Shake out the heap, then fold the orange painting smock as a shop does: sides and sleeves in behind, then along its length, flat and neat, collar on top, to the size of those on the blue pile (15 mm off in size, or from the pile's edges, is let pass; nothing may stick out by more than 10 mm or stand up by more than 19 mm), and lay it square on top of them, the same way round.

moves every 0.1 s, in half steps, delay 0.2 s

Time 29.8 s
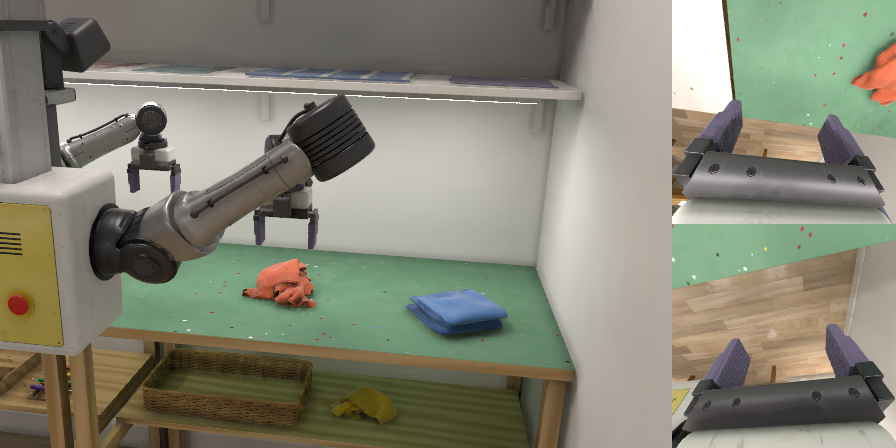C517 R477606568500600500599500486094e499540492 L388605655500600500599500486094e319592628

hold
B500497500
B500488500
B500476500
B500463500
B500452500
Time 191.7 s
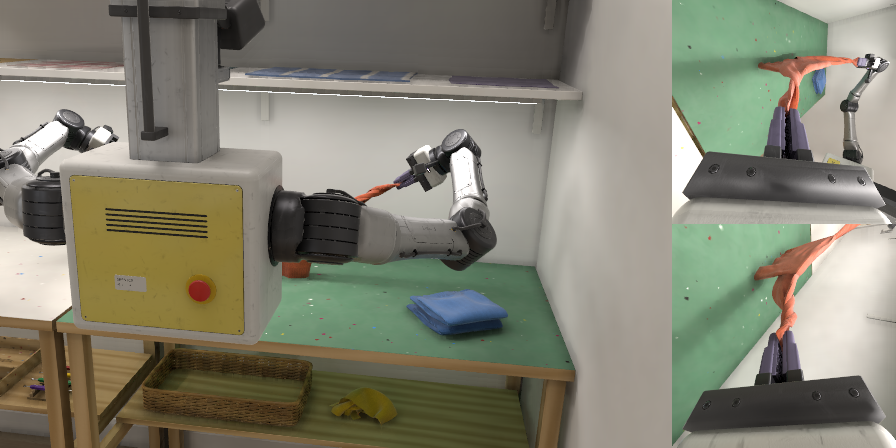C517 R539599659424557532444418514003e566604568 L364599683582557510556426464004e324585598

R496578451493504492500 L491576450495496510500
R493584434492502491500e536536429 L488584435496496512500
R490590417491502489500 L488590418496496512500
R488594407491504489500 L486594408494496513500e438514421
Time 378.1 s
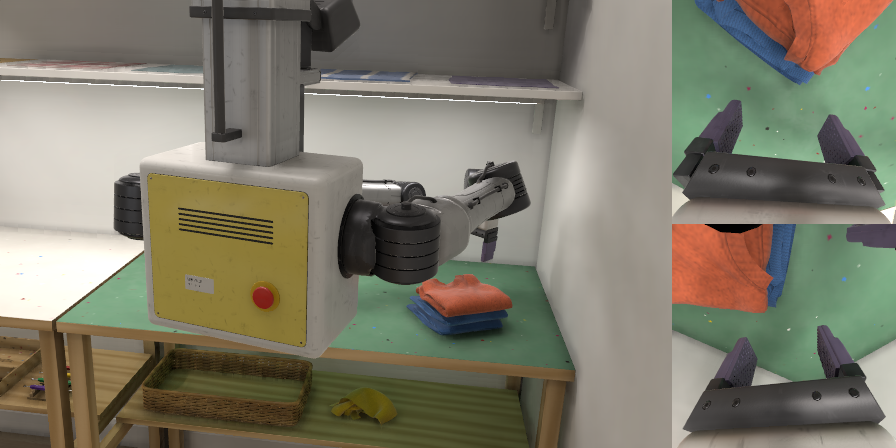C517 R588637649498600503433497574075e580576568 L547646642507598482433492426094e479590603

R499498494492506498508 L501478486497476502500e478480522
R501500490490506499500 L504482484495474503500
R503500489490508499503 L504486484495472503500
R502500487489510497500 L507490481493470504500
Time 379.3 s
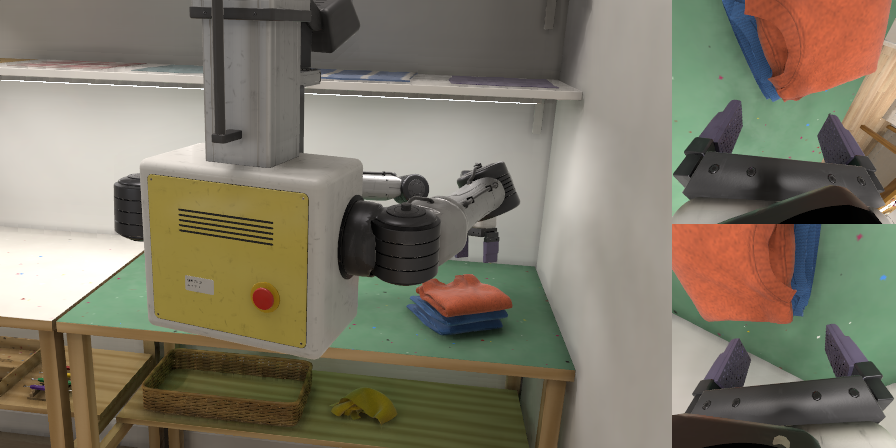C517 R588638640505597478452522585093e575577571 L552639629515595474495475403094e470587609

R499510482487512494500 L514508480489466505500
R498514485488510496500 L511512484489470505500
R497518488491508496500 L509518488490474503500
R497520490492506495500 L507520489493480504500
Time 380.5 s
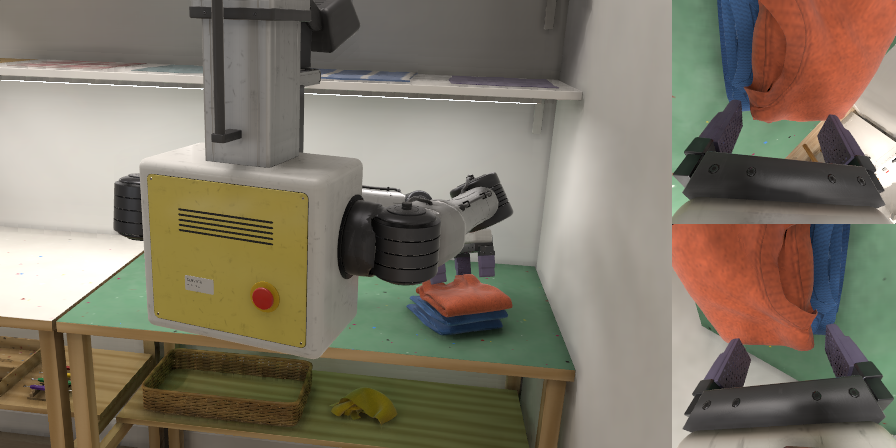C517 R588647633508592463466538586093e574583572 L557647621520592468535462414094e472592608

R505496485 L505496485
R504492488 L504492488
R504492488 L504492488
R506490487 L506490487
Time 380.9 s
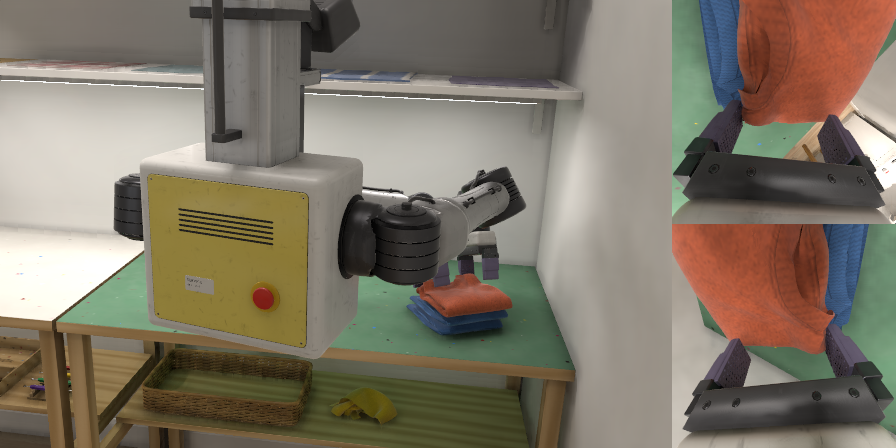C517 R589647629508592463465538586093e580579569 L559647617520592468535462414094e472592607

R504488488 L505488490
R504488491 L505488490
R505488492 L502490492
L501494495
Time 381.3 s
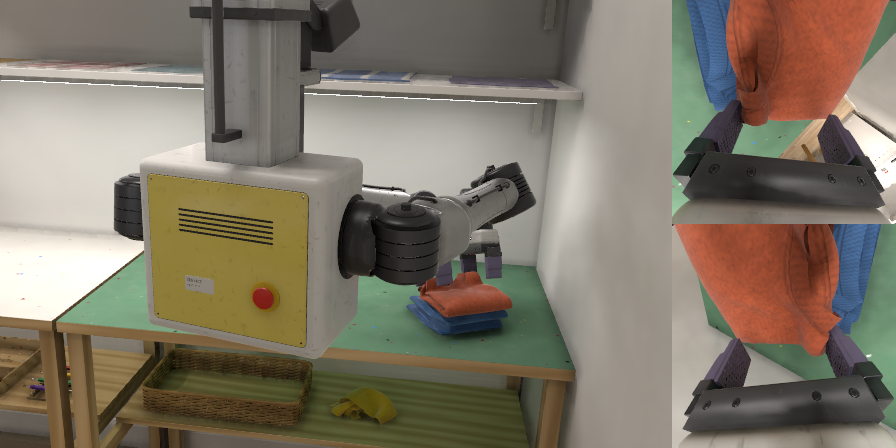C517 R590645627508593463465537586093e582576567 L560645615520592468535463414094e473591607

R501498497
hold
hold
R500496500 L500496500
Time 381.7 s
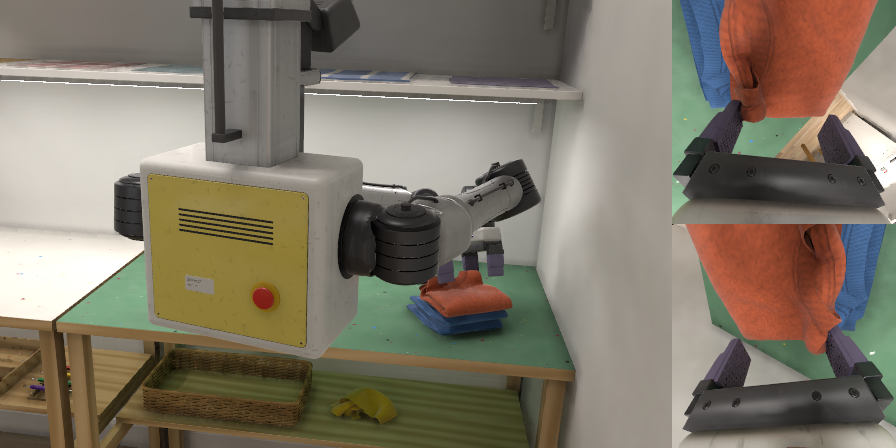C517 R591643626508593463465537586093e584575565 L560643614520593468535463414094e473590608

R499492503 L500492500
R498490504 L499490503
R499490505 L499490505
R499492505 L499490505
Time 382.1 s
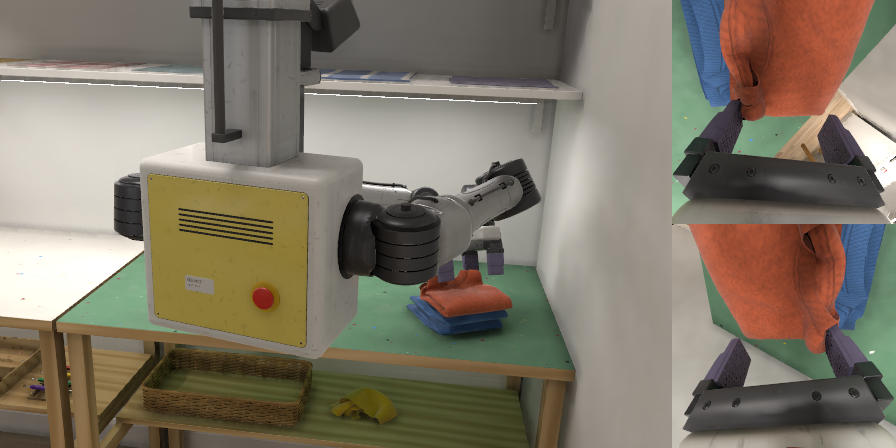C517 R590642626508592463465538586093e584575565 L560642614520592468535462414094e472590608

R498494504 L498492504
R498496501
hold
hold
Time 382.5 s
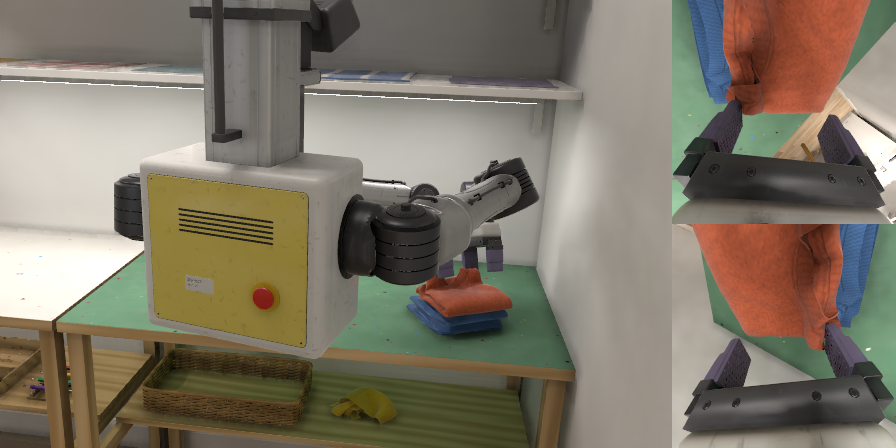C517 R590640627508593463465537586093e583574566 L560640615520592468535462414094e472589608

R500508500 L501508502
R499516503 L499516503e503502498
R498518501 L498518501
R500516500 L500516500
R502516496503500501500 L501516497503500501500
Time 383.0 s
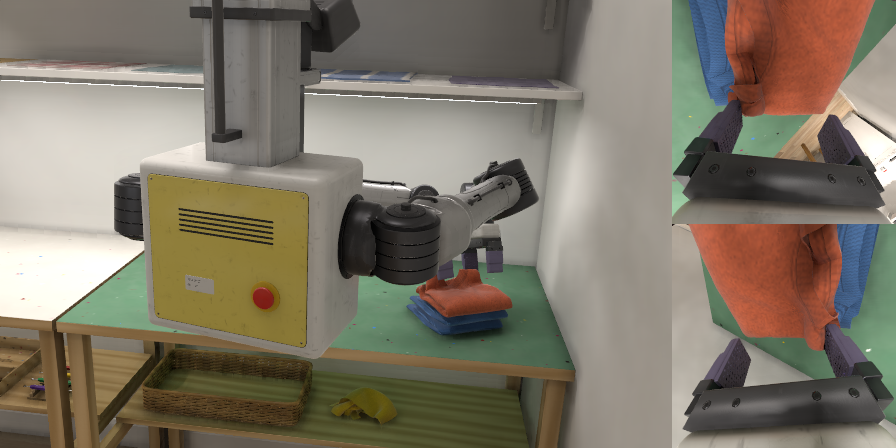C517 R590642627508592463465538586093e582576567 L560642615520592468535462414094e472589608

R503516493504500502500 L503516493
R503516493504500502500 L504516491504500502500
R503516493504500502500 L505516492505500501500
R503516493505500501500 L503516493505500501500
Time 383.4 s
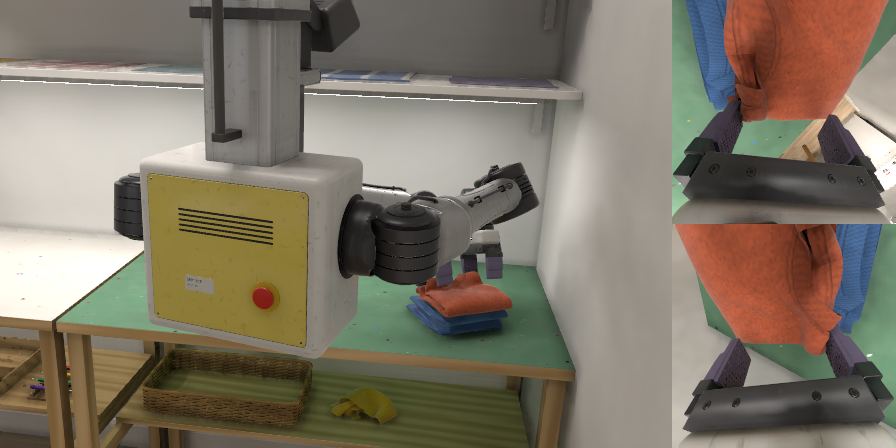C517 R590645627507593464465536586093e584577566 L560645614520593469535464414094e473590607

R502514492 L501514495
R501508495503500501500 L501508495503500501500
hold
hold
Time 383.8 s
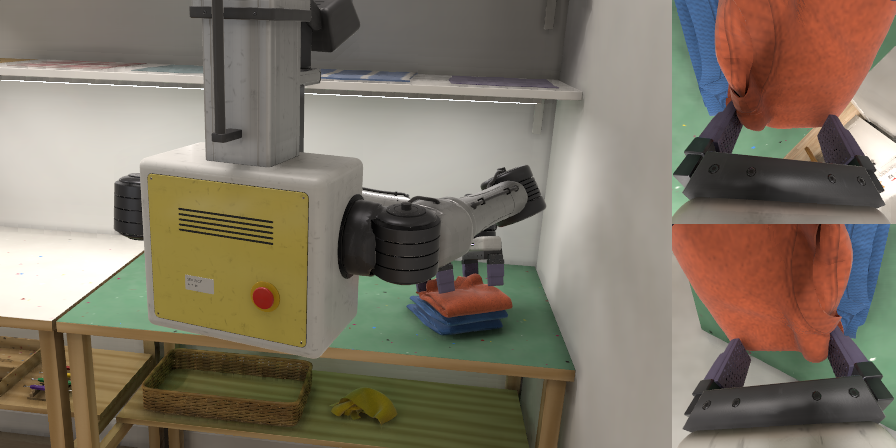C517 R591648625506594467465533588093e586577564 L560648613519594472535467413094e474591607

hold
R500504500501500502500 L499504498501500502500
R500508500503500501500 L499508498
R500508500504500502500 L500508500503500501500
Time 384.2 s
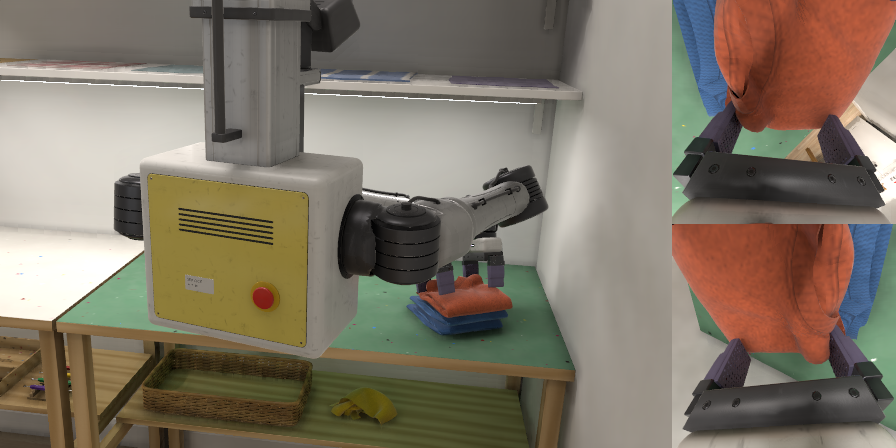C517 R591649625506594468465532588093e587577563 L560649613519594473535468412094e474591607

R498506504504500502500 L498506504504500502500
R496506505504500502500 L497506507504500502500
R495506508504500500500 L496506509505500501500
R494506509503500501500 L495506510505500501500
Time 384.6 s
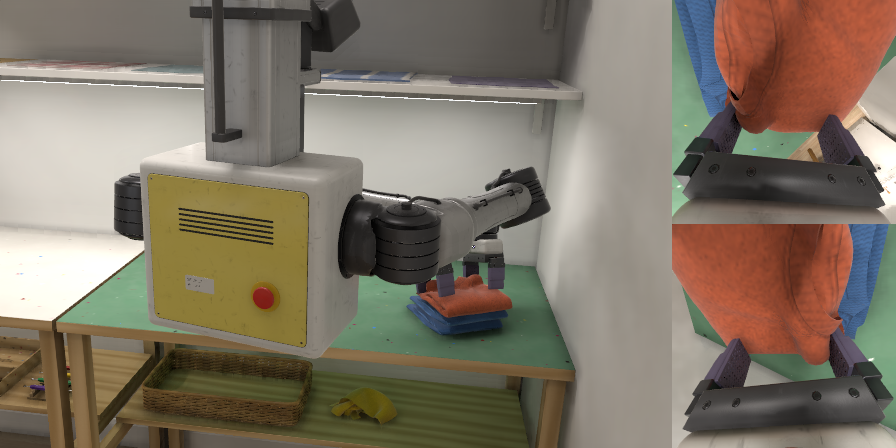C517 R591650626504595471464529589093e588578562 L560650613517595475536471411094e474591606

R494506509504500502500e494498506 L494506509e498502501
L495504508e498496501
R495504503 L496504505500500500500e498496501
hold
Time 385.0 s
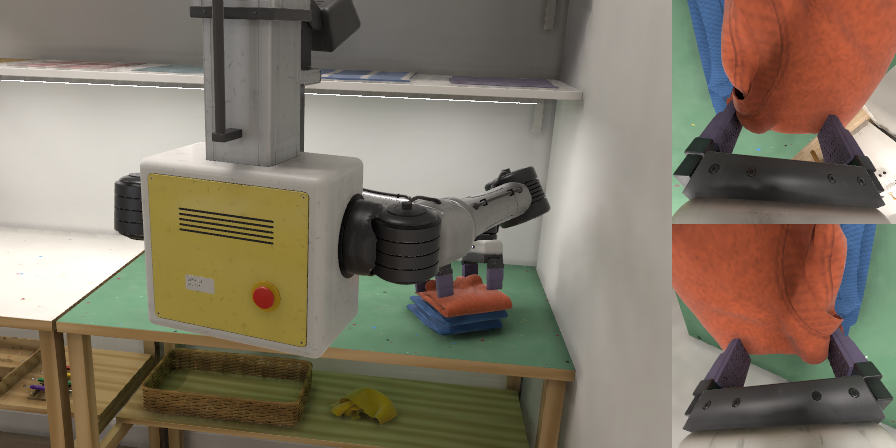C517 R591650627503597474464525590093e588577563 L560650615516596478536474410094e474590606

hold
hold
R497502502 L497502502
R495502503 L496502505
R494502506 L495502508
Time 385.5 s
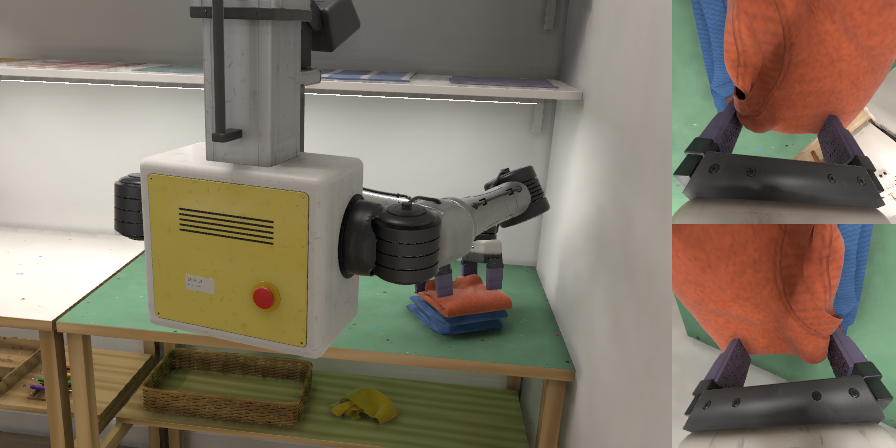C517 R590650628503597474464525590093e587577563 L560650615516596479536474410094e474590606

R494502506 L495502510
R494502506 L495502510
R496502505 L495500508
L498500504
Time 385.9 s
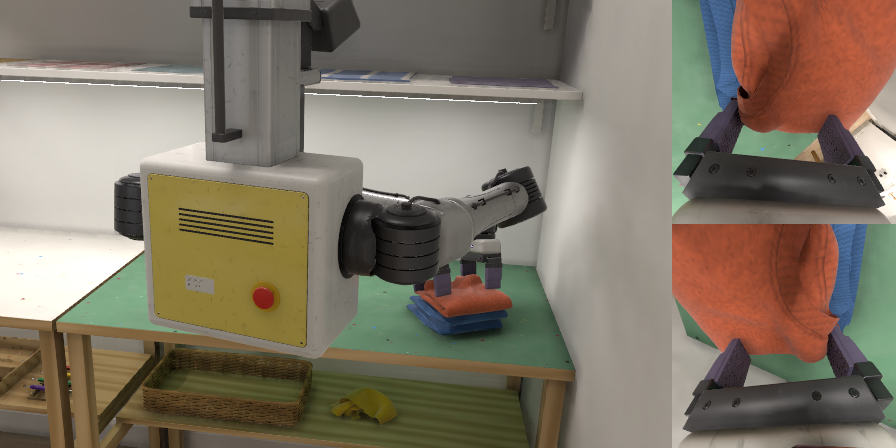C517 R590650629503596474464525590093e586578564 L559651617516596478536474410094e474590607

hold
hold
hold
hold
R497494502 L499492503
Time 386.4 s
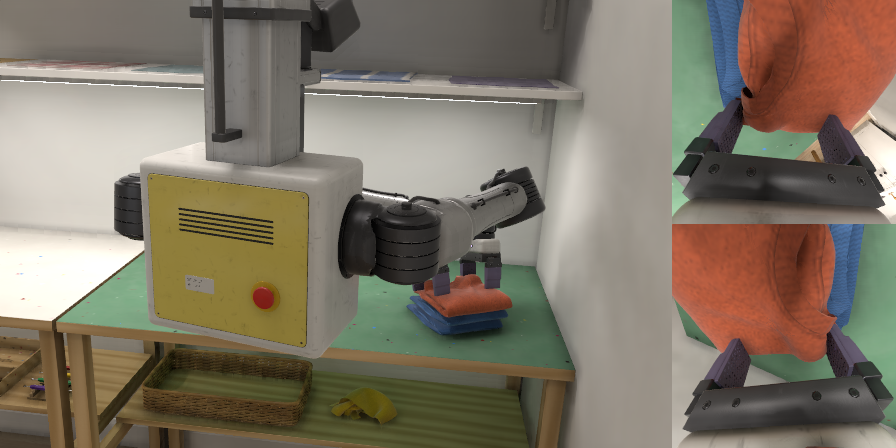C517 R590650629503596474464525590093e586578564 L559651617516596478536474410094e474590607

R496486505 L498484504
R495480508 L496478509
R496476509 L493476511
R498472513503498501500 L490472515502508499500
R498470515504498502500 L488468519503518498500
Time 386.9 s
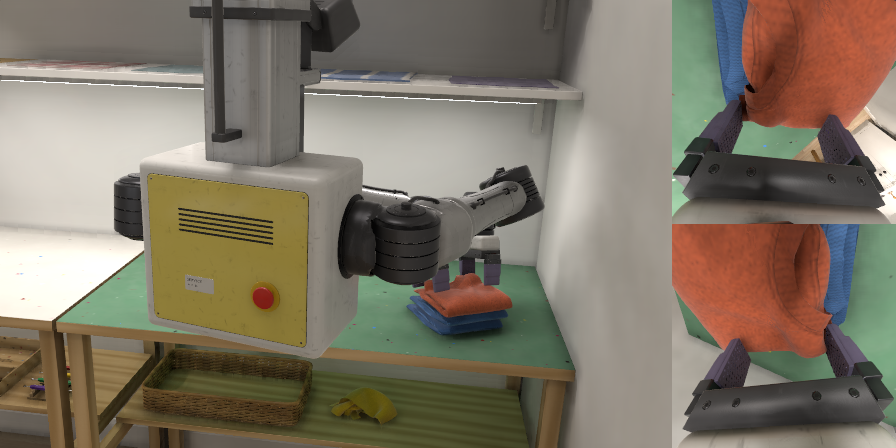C517 R589647630503596474464526590093e585577565 L558647619516596478536474410094e472588608

R500470519508496505500 L487472524503526498500
R499472522510494505500 L484476528505532497500
R501476521510492505500 L484486528504534495500
R500482519509492504500 L484494528504534495500
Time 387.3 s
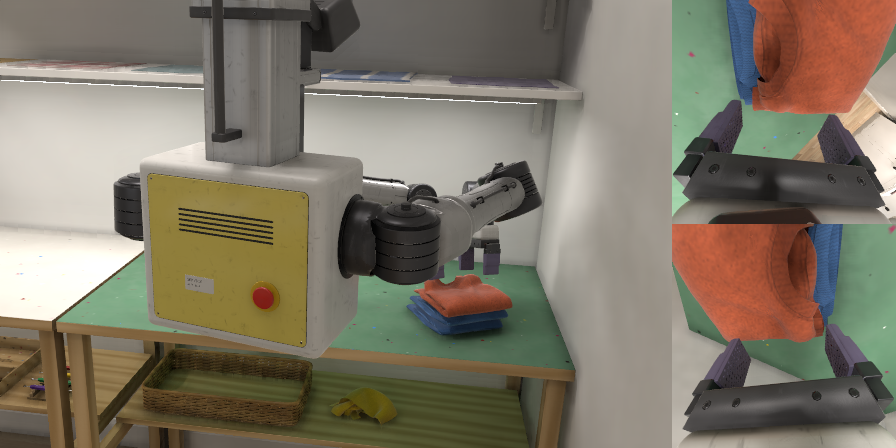C517 R589641634501598478461521590093e585574565 L555641623515597478522475406094e471586609

R499488522509492504500 L483500529507536496500
R499490522511490503500 L484500531507538496500
R501492521511490503500 L485500533506540494500
R502492520510490501500 L486500532506540494500
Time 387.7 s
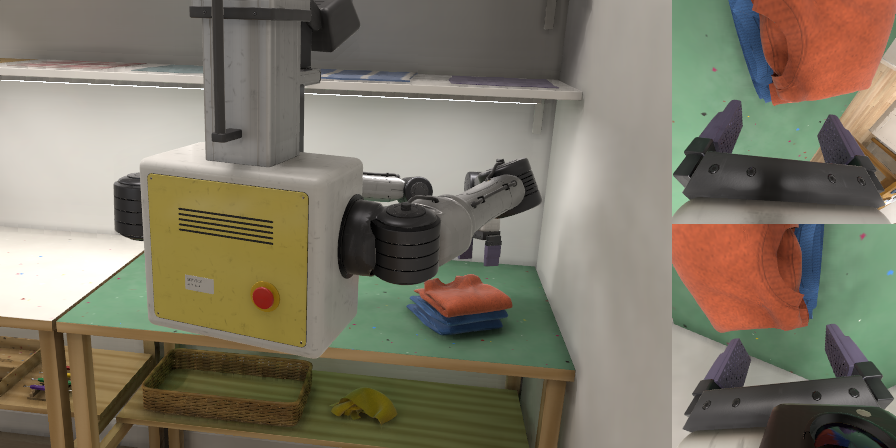C517 R589637638500599485455513588093e584574565 L552640629512597479496479402094e471586609

R502494520508490502500 L487500529507538496500
R500496516508490502500e495496503 L489502525505536497500
R501496513507492500500e498494501 L490504522505534497500e510496494
R502496511507492500500e499496503 L493508519504532495500
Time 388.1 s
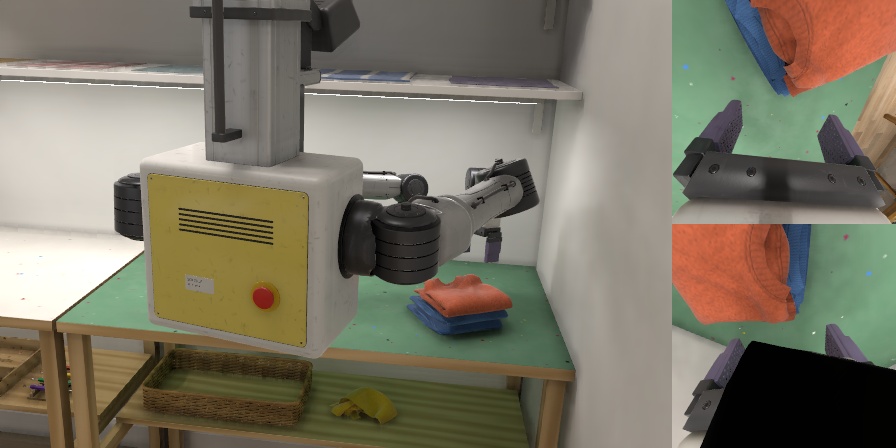C517 R589636642499600491449507586093e583574566 L549640635510597480471483406094e472586609

R502498511505492501500 L494514518506532494500
R502498511505494501500 L496522516505532497500
R501500509505494501500 L499524514505530497500
R501500506504496500500 L502524511505526497500
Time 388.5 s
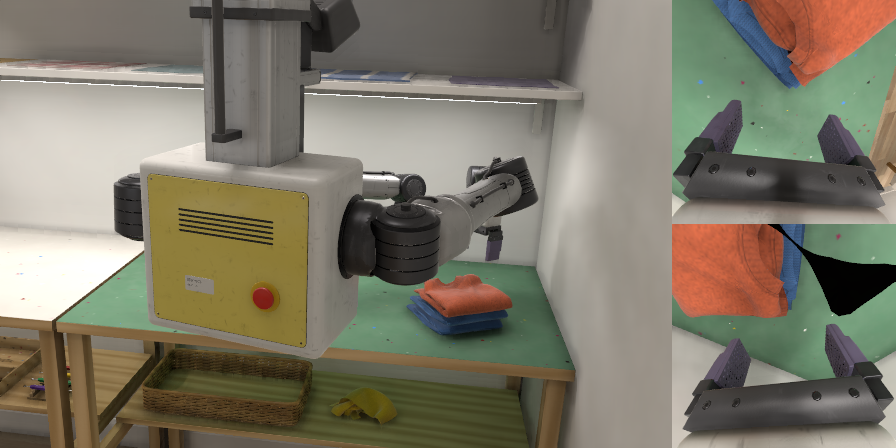C517 R589635644499600496444503583093e583573566 L547641640509598481448488416094e474587607

L500516507503516498500
L499506503502506499500
hold
hold
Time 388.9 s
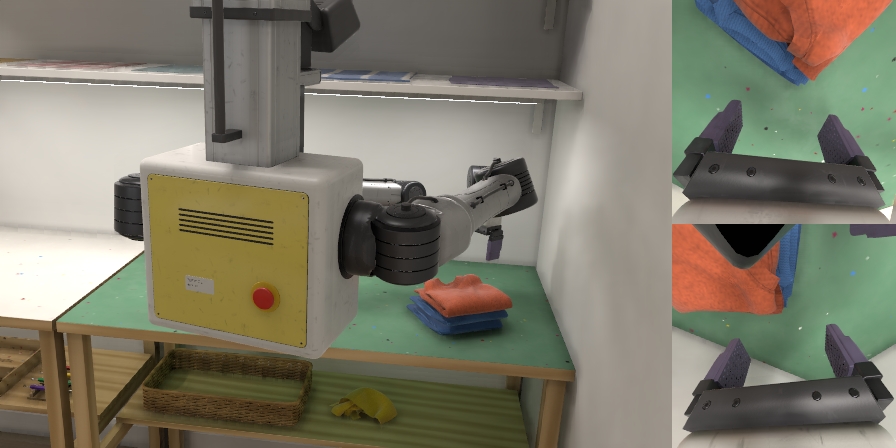C517 R589635646499600499442500581093e583574566 L547646642507598482433491426094e478590603

R498500492497502499500 L487498498498494501500
R493502485493504497500 L474496495499488503500
R488502484491506494500 L465496493499486503500
R487504482490508495500 L467496492499486503500
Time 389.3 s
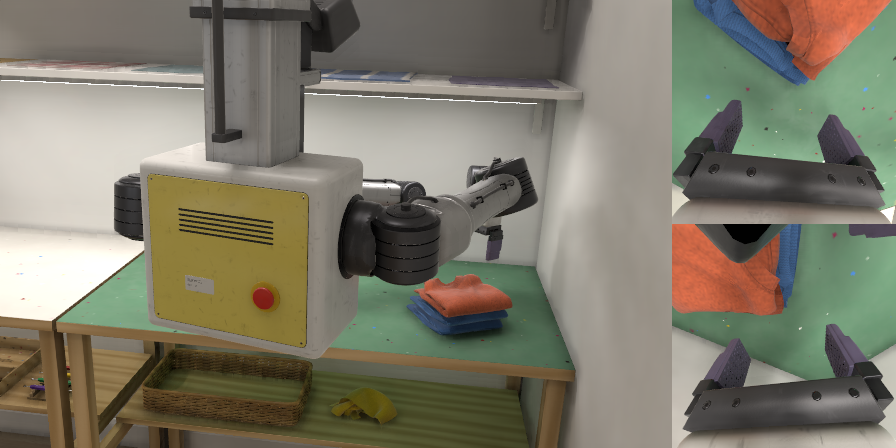C517 R589635645499600498442501582093e583573566 L547646642507598482434491426094e476590605

R488504479490508495500 L473496493499486503500
R487504478490508495500 L475496494499486503500
R479504477489510493500 L475496494498486501500
R474506476489512493500 L475496494498486501500e469488519
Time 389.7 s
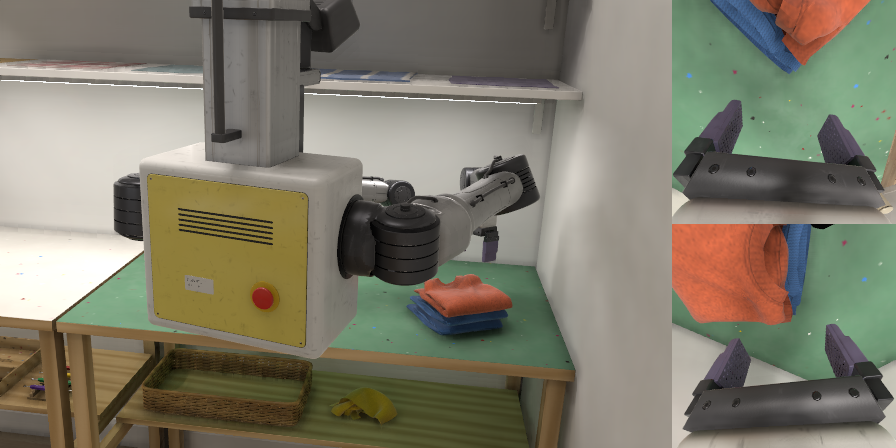C517 R587636641503600491447509584093e584572565 L540645640507598483442490419094e464588613

R470508474486512492500 L476496496499486503500
R472510473486512492500 L478496495500484504500
R473512474488510491500 L481498495499486503500
R474510473489508493500 L481496495499488503500
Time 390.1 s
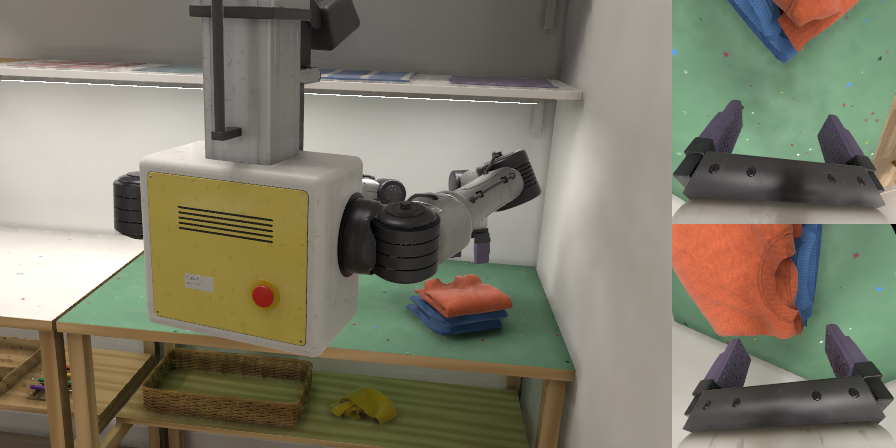C517 R582637636507598482454519587093e583570566 L535644639507598483451489414094e456586617

R479512477490506495500 L486498497499492503500
R485514479492506495500e494496506 L493498500501494502500
R487516482492504495500 L497500499
R490516483493504497500
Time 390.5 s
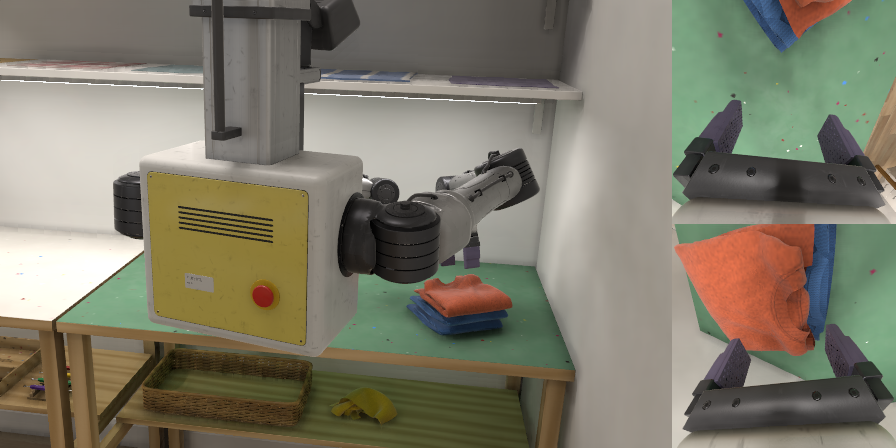C517 R576640630511596473462529588093e582569566 L531644638507598484460488409094e452585619

R492518484495502499500
R498518485497502499500
R502514485
R505514485
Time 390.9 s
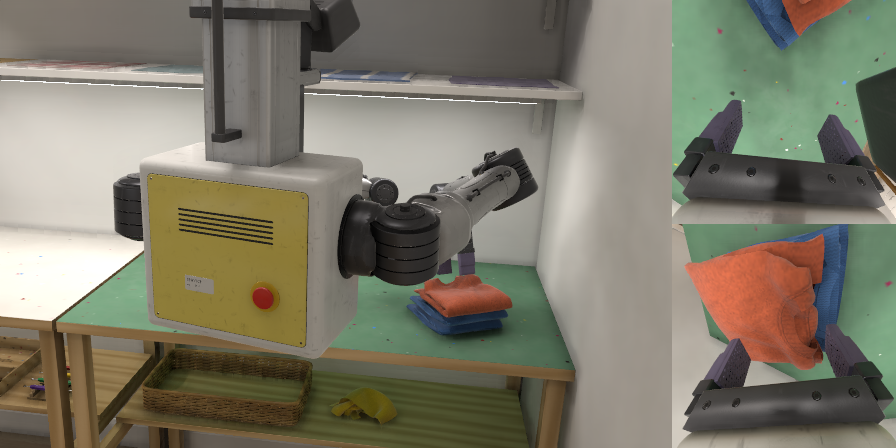C517 R574643627512594469464533587093e582570566 L531643638507599484461488409094e451585620

R506512487
R504512488
R504512488e515516491
R504512488e515518491
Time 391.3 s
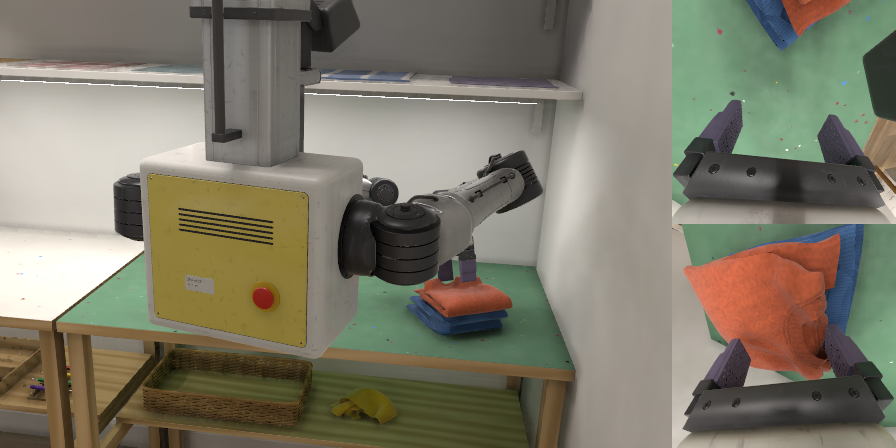C517 R575646624513594469465534587093e584571565 L531644638507599484460488409094e451585620

Re509508492
R501500497
hold
hold
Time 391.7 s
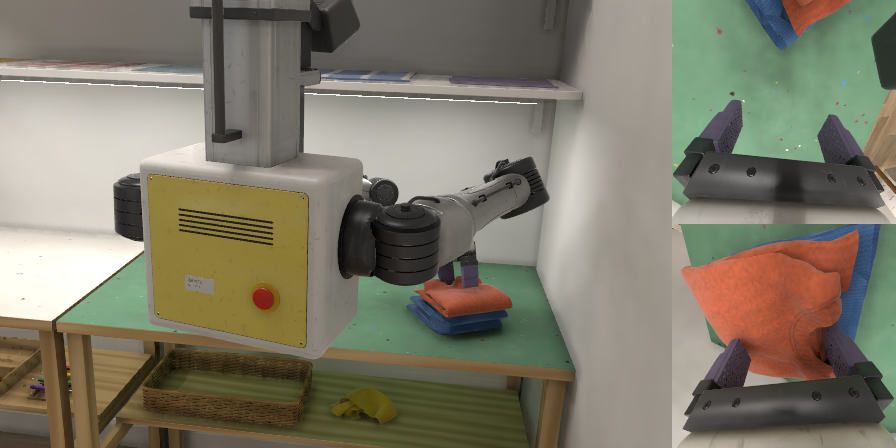C517 R576648622512594469465534587093e587573563 L531644638507599484460488409094e451585620

R504504495
R505506490
R504506488
R504504491
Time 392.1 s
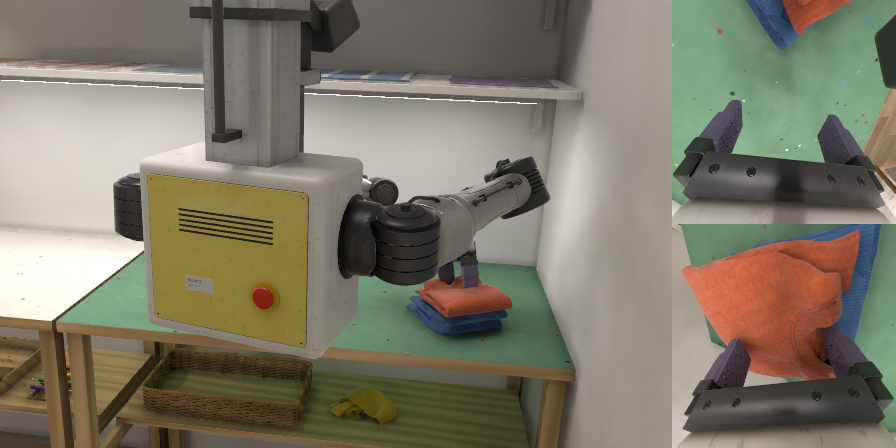C517 R576648621512594469465534587093e587573563 L531644638507599484460488409094e451585620

hold
hold
hold
hold
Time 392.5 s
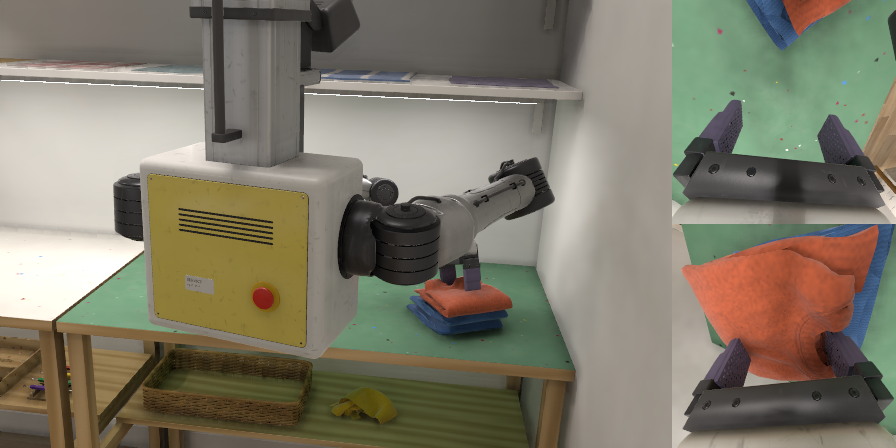C517 R577649620512594469465534587093e589573561 L531644638507599484460488409094e451585620

R501502495
R502506492
R504506491499500498500
R503506493
R503506493
hold
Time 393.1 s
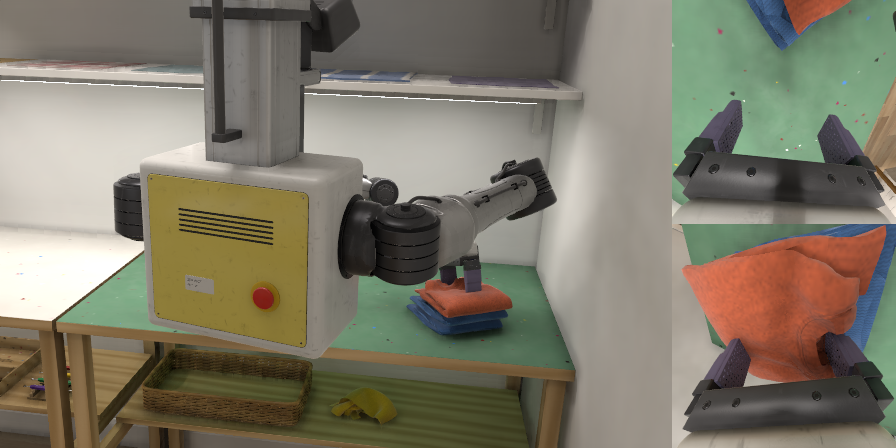C517 R577650619513594469465533587093e590573561 L531643638507599484460488409094e451585620

hold
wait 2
R501504497
R500502500
R498502504
